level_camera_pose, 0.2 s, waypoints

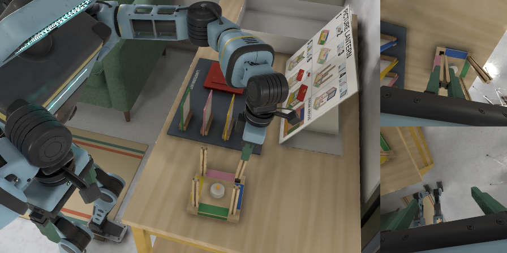R -215 613 340, 0 100 0, -39 0 -92, 110. L 145 760 581, -12 99 -8, -23 -10 -97, 15. Base. Camera 904, 0 75 66, 100 0 0
R446653335500600500461500408110 L536690395488599492477490403015 B500500500

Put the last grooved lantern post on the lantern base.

L536691395488599492477490403000
